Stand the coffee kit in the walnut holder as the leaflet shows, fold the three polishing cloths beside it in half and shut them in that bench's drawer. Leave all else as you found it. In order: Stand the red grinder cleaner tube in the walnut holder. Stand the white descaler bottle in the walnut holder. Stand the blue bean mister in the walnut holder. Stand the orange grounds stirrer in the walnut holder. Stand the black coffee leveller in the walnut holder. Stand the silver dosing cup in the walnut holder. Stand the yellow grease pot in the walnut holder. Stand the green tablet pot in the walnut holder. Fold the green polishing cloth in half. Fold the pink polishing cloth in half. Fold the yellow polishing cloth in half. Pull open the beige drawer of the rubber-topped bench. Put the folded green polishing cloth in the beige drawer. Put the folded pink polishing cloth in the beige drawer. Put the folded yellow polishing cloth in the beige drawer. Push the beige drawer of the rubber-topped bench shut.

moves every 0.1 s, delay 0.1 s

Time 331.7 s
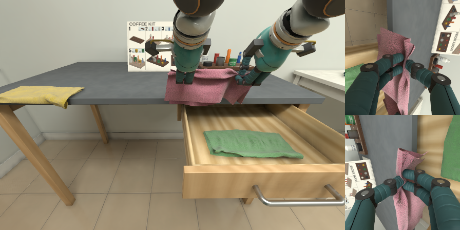C532 R551525350499567575501575433000t500495642i512507644m488507644e612476268 L508527346499567575500425567001t500512646i512494648m488494647e453438284 E500532

B500464500
B500466500
B500468500
B499471500
B499474500
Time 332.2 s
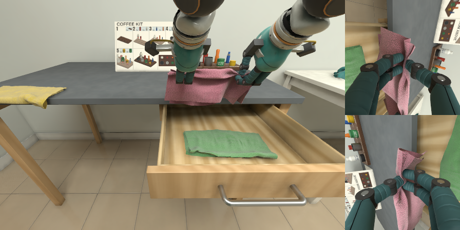C532 R551525350499567575501575433000t500495642i512507644m488507644e613476268 L508527346499567575500425567001t500512646i512494648m488494647e454438284 E500532

B500477500
B500481500
B500484500
B500488500
B500492500
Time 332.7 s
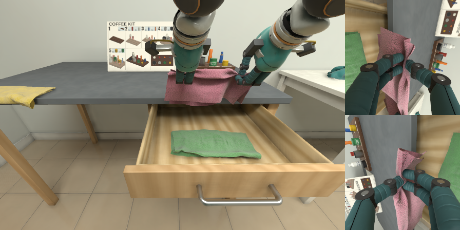C532 R551525350499567575501575433000t500495642i512507644m488507644e614476267 L508527346499567575500425567001t500512646i512494648m488494647e455438284 E500532

hold
hold
hold
hold
hold
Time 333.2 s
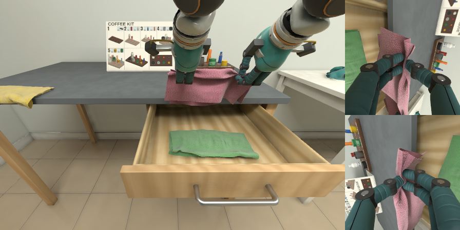C532 R551525350499567575501575433000t500495642i512507644m488507644e615476268 L508527346499567575500425567001t500512646i512494648m488494647e456438284 E500532

hold
hold
hold
hold
hold
hold
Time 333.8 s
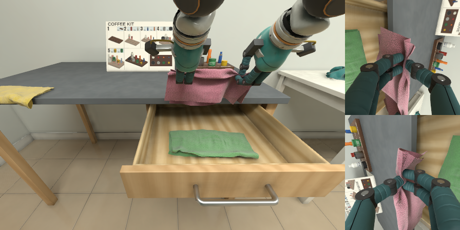C532 R551525350499567575501575433000t500495642i512507644m488507644e614476268 L508527346499567575500425567001t500512646i512494648m488494647e455438284 E500532

hold
R500505501500501499500 L500505501
R501510503500502498500 L501510503
R502515505499503497500 L502515505499500500500
R502518506499504496500 L502518506
R502522507499505495500 L502522507499500500500
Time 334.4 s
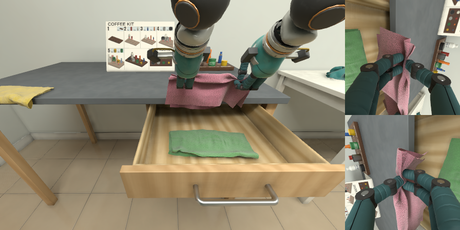C532 R551530352504567574501574433000t500495642i512507644m488507644e612478269 L508531348499567574500426567001t500512646i512494648m488494647e456441285 E500532

R501524508499506495500 L502523509499500500500
R501522510498506495500 L501522510498500500500e506519503
R501521511498505495500 L500521511e506518502
R501518511498504496500 L500518511498500499500e504516502
R501515510498503497500 L500515510
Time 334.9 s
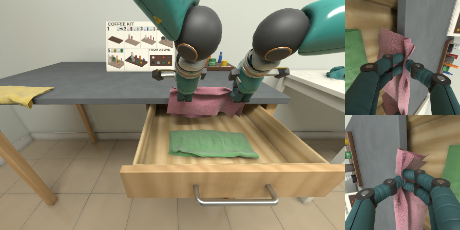C532 R552542357517568571501572431000t500495642i512507644m488507644e604484274 L509543353499569572500428569001t500512646i512494648m488494647e459452286 E500532

R501510508499503498500 L500510508499500500500
R501507506500502498500 L499507506499500500500
R501504503
hold
hold
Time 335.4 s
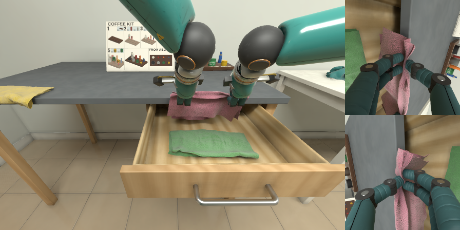C532 R552546360522569569501571430000t500495642i512507644m488507644e599487277 L509548356500571571499429571001t500512646i512494648m488493647e460457287 E500532

hold
hold
hold
hold
hold
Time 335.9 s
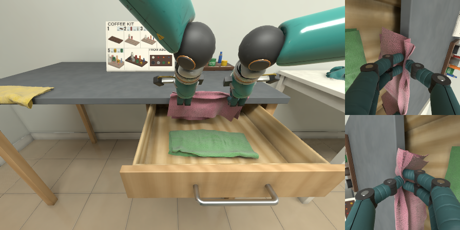C532 R553546360522569569501571430000t500495642i512507644m488507644e599487277 L509548356500571571499429571001t500512646i512494648m488493647e460457287 E500532

hold
hold
hold
R501505501 L499505501
R501510501499500500500 L499510502499500500500
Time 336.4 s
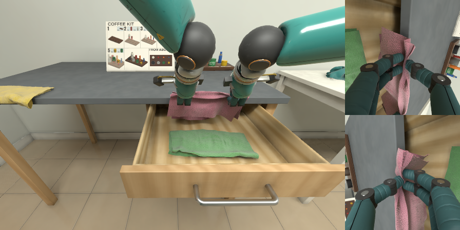C532 R553546360522569569501571430000t500495642i512507644m488507644e599487277 L509548356500571571499429570001t500512646i512494648m488493647e460457287 E500532

R500516502 L500516502
R500518501498501500500 L500518501498500501500
R501518493496501500500 L499518493497500501500
R500515485495500500500 L499515485496500500500
R501514478495500500500 L500514479494500500500
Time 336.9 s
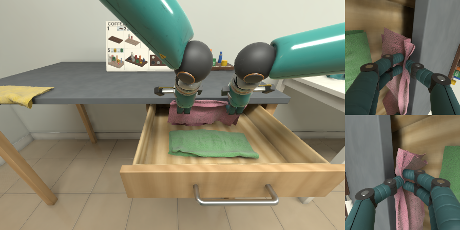C532 R553555358522572566500568426000t500495642i512507644m488507644e597491277 L509556354499573568500432573001t500512646i512494648m488493647e461463287 E500532

R501512476494500500500 L500513477493500500500e500498500
R501512476494500500500 L500512476494500500500
R501512477494500500500 L500512477494500500500
R501513478494500500500 L500513478494499500500
R500512479494500499500 L499512479494499500500
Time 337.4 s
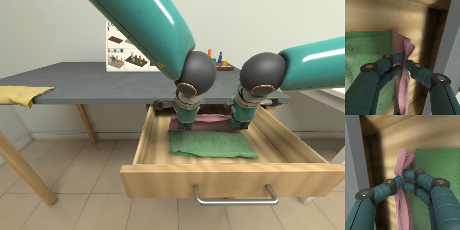C532 R553562346521578558500560420000t500495642i512507644m488507644e600493274 L509563342500580559500441580001t500512646i512494648m488493647e460463287 E500532

R501512479494500499500 L500513480494500500500
R501512479494500500500 L500513480494500500500
R501513480494500500500 L500513479494500500500e501502500
R501513480494500500500 L500512480495500500500e501502500
R500511482495500500500 L500511483495500500500e500503500
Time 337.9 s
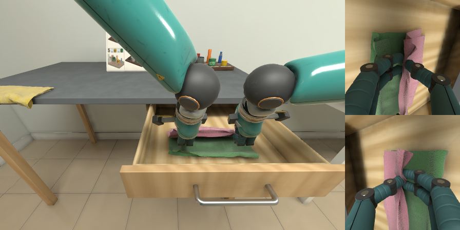C532 R553569335522584550501551414000t500495642i512507644m488507644e602495272 L509570330499586551499449586001t500511646i512493649m488493647e460465288 E500532

R500508485496501500500 L500510485496500500500e499503500
R501507489497501500500 L500507489497500500500e500502500
R501505492498500500500 L500505493498500500500e499502500
R500502496 L500502496e499500499
hold
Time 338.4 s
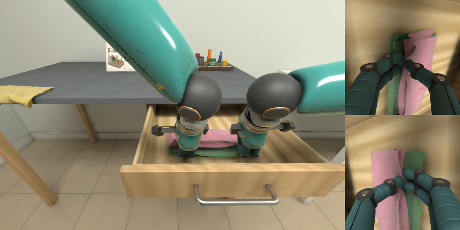C532 R553572328522587545501546411000t500495642i512507644m488507644e603496271 L509574324499589546499454589001t500511646i512493649m488493647e460467288 E500532

L499500500
hold
hold
R501500500498500500500 L500500499498500500500
R501501498497500500500 L500501498496500500500
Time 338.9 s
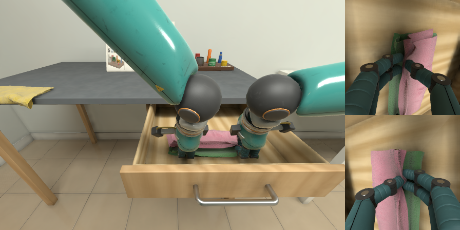C532 R553573328522587544501545411000t500495642i512507644m488507644e603496270 L509574324499589546499454589001t500511646i512493649m488493647e460467287 E500532

R500501498496500500500 L500501497496500500500
R500502497496500499500 L499501497496500500500m500521489
R500501498496500500500 L499501498496500500500
R501501497496500500500t500514493i500488495m500488495 L499502498496500500500
R501500498497500500500t500511495i500491497m500491497 L500501498497500500500t500479490i500518491m500515492
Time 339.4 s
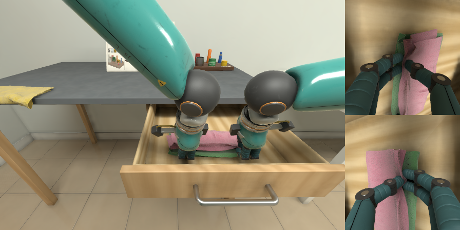C532 R553574326522590538501539408000t500495642i512507644m488507644e603496271 L509575322500592539499461592001t500511646i512493649m488493647e459467288 E500532

R501500499498500500500t500509496i500492497m500492497 L500500499498500500500t500491496i500505495m500505496
R500500500498500500500t500505497i500495498m500495498 L500499500498500500500t500501499i500495498m500496499
R500499500498500500500t500496500i500502500m500502500 L499499500498500500500t500501500i500496498
R500499500498500500500t500490503i500507502m500507502 L499499499498500500500t500506500i500493499m500493500
R500499500498500500500t500489503i500508502m500508502 L501499499498500500500t500505500i500495500m500495500
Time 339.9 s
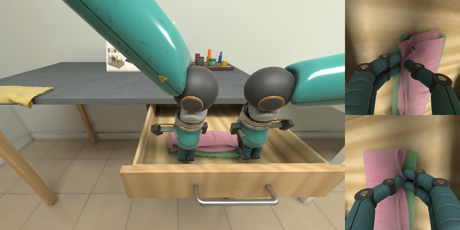C532 R553573326522591534501535406000t500492643i512508645m488508645e602495272 L509575322500594535499465594005t500512645i512489646m488489647e458467288 E500532

R499499499498500500500t500490502i500508501m500509501 L501499499498500500500t500505500i500494500m500494500
R499499499498500500500t500495501 L501499499498500500500t500503500
R500500500498500500500t500496500i500505500m500508500 L500499500498500500500t500504500i500496500m500496500
R500500500498500500500t500496500i500504500m500508501 L500500500498500500500t500504500i500496500m500496500
R500499500498500500500t500496500i500504500m500508501 L500500500498500500500t500504500i500496500m500496500
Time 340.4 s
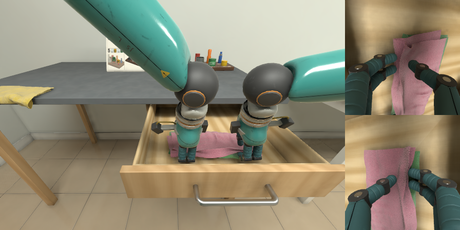C532 R553573325522593530501531405021t500481646i512518646m488519646e602495272 L509574321500595531499469595020t500519645i512482646m488482647e457467288 E500532

R500498499498500500500t500496500i500504500m500504500 L500499499498500500500t500504500i500496500m500496500
R500499499497500500500t500496500i500504500 L500499499498500500500t500504500i500496500m500496500
R500499499497500500500 L500498499497500500500
R500497499497500501500 L500497499496500500500i500498500m500498500
R500496498496500501500 L500496499496500500500
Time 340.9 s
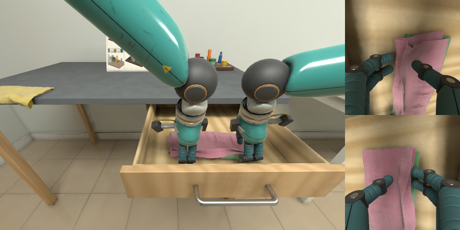C532 R553573325522594526501526404032t500475646i512524646m488524646e601494273 L509574321500596527499473596031t500525645i512477646m488477647e456468288 E500532

R501496498495500501500 L499497498496500500500
R500496498495500502500 L500496497495500500500t500501500i500499500m500499500
R500495498496499502500 L500494497495500500500
R500492498496499503500t500498500i500502500m500501500 L500492498495500500500t500502500i500498500m500498500
R500485499498499504500 L500486500498500500500
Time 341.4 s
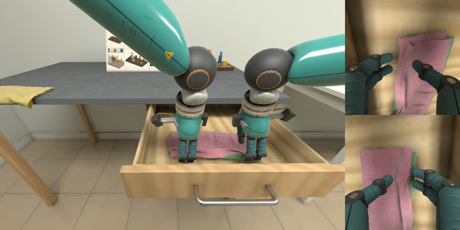C532 R553570324518597518501518402032t500475646i512524646m488524646e602492273 L509571319500598518500482598033t500526646i512476647m488475647e454467289 E500532

R500479501501499506500t500498500i500502500m500502500 L500480501502500500500t500502500i500498500m500498500
R501478501503499506500 L500478501503500500500
R501480501503499505500t500499500i500501500m500502500 L500480501503500500500
R501485501503499504500i500501500 L500485501503500500500
R500490501502500503500 L500490500
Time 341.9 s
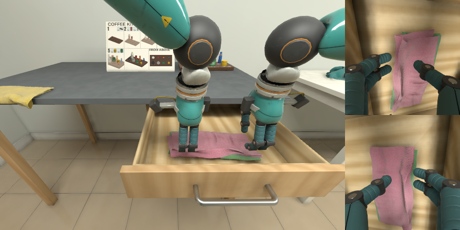C532 R553560324509597521501521402037t500472646i512526646m488527646e608487271 L509561320500598522500478598037t500528646i512473647m488473647e452460289 E500532

R500496500 L500495500
R500498500500500501500
hold
R500500500
Rt500499500i500501500 L500499501501500500500t500501500i500499500m500499500e503496499
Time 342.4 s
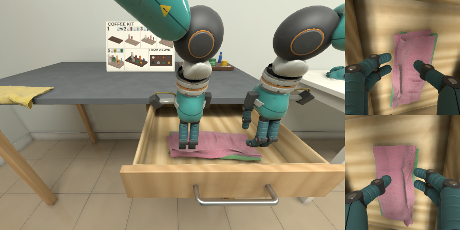C532 R553558324506597522501522403038t500472646i512527646m488527646e610486269 L509559320500597522500478597037t500528646i512473647m488473647e452458289 E500532

R499498501502500500500 L499497501503500500500
R498494502505499501500t500498500i500502500m500502500 L498494502504500500500t500502500i500498500m500498500
R497490503507499502500 L497490503507500500500
R496487504510500502500t500497500i500503500m500503500 L496486504510500500500t500503500i500497500m500497500
R495484506513500502500 L494483505513500500500
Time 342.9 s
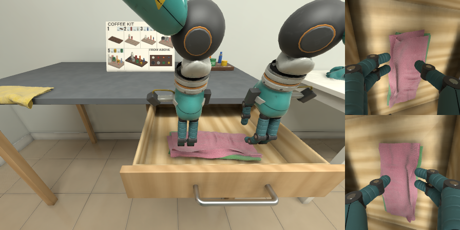C532 R552554325504595530501530405041t500470646i512529647m488529646e611485268 L508556321500595531500469595041t500530646i512472647m488472647e453454288 E500532

R493483506514499503500t500497500i500504500m500504500 L492483506514500500500t500504500i500496500m500496500
R490484508515498503500m500503500 L489484509516500500500
R485487511516499502500t500497500i500503500m500503500 L484486511517500500500t500503500i500497500m500497500
R478492514518499501500m500502500 L478491513518500501500e494494500
R473495515519500501500t500497500i500503500m500503500 L474495515518500500500t500503500i500497500m500497500e491500501
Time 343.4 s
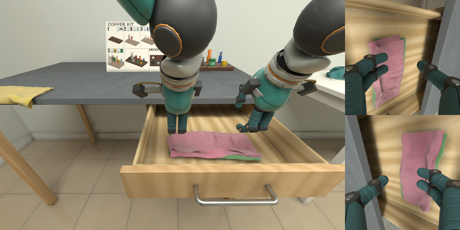C532 R546546331500583556501556417049t500466646i512533646m488533646e614485266 L502547327500582557500443582050t500534646i512467647m488467647e451445286 E500532

R472497515518500500500 L472497516518500500500e488506503
R471496517519500500500t500497500i500503500m500503500 L471495517519500500500t500503500i500497500m500497500e486509503
R471498517519500500500 L471498515519500500500e483517505
R472496517519500500500t500497500i500503500m500503500 L472496516519500500500t500502500i500497500m500497500e476523505
R473498515517500500500 L474498515517500500500t500502500
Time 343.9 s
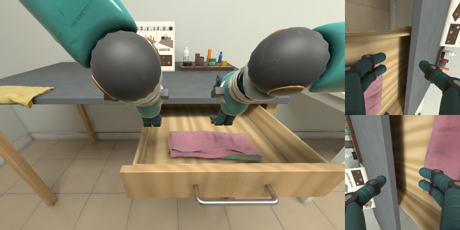C532 R531543340500559581501581441056t500463646i512536646m488536646e603496271 L486545336500558581499419558056t500537646i512464647m488464647e444448288 E500532

R475498514516500500500t500498500i500502500m500502500 L476498514515500500500t500502500i500498500m500498500e492514502
R480498512513500500500 L481498511513500501500e519498499
R485498509511500501500 L486498508511500501500i500499500m500499500e538490497
R490498506508500501500 L491497507508500500500e535491496
R494501503505500500500 L493500505504500500500e522497498
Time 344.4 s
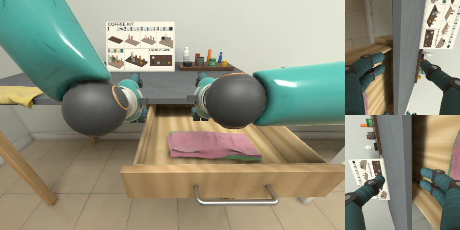C532 R519542347499537593500593463060t500461646i512538646m488538646e591504273 L476543342500537593500407537060t500539645i512462647m488462647e447452288 E500532

R496499503 L495499503502499500500e510498499
hold
hold
hold
hold
